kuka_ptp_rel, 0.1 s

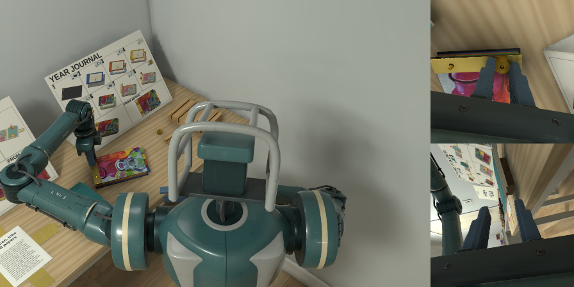R joints 49 23 -77 121 -123 24 85, 294 166 64, 0 99 -17, 6 -17 -98, 34. L joints 104 69 -104 89 -85 89 115, 468 425 42, 0 0 -100, 100 8 0, 20. Torso joints 249. Base. Camera -556 30 1071, 73 -1 -68, -1 -100 0

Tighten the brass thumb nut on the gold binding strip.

L: PTP_REL {A1 -0.02, A2 -0.04, A3 0.02, A4 -0.04, A5 0.00, A6 0.06, A7 -0.78}
L: GRIP(0.0)
